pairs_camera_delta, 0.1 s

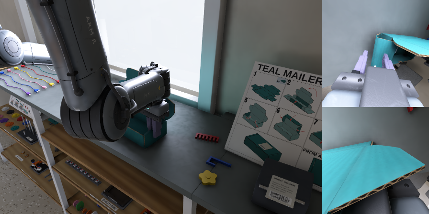R -21 86 871, 3 85 52, 74 33 -59, 12. L -210 -17 1010, 37 91 18, 64 -11 -76, 44. Base. Camera 565, -2 -86 -52

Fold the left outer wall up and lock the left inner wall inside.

R: position x=-2 y=+8 z=+1 rotation rx=-0.2 ry=-0.1 rz=+0.2 grip=-7 | L: position x=+18 y=+9 z=-16 rotation rx=-0.1 ry=+0.1 rz=+0.0 grip=+1 | base forward=+0 left=+0 turn_left=+0.0
